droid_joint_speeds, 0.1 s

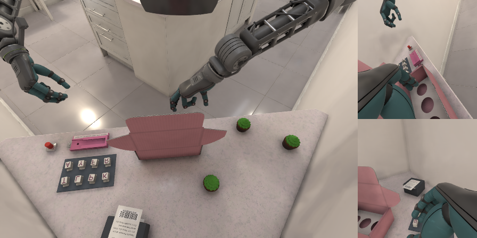R joints 25 89 -31 107 122 -43 5, 501 -351 252, -9 61 -78, 99 14 0, 30, tips 15 24 124, 24 69 125, 7 69 125, -10 40 66. L joints 104 42 -115 110 103 -35 -23, 489 58 184, 9 3 -100, -18 98 1, 96, tips 15 9 124, 24 -103 125, 7 -103 125, -10 -40 66. Torso joints 387. Base. Camera 870 33 666, -55 -2 -83, -4 100 0

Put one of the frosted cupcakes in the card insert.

[0.00, -0.01, 0.00, -0.01, -0.01, -0.01, 0.00, 0.68, 0.000, 0.000, 0.000, 0.000, 0.000, 0.000, 0.000, 0.000, 0.000, 0.000, 0.000, 0.000, 0.06, 0.49, 0.26, -0.03, 0.37, -0.41, -0.52, 0.00, 0.000, 0.000, 0.000, 0.000, 0.000, 0.000, 0.000, 0.000, 0.000, 0.000, 0.000, 0.000, 0.001, 0.000, 0.000, 0.00]
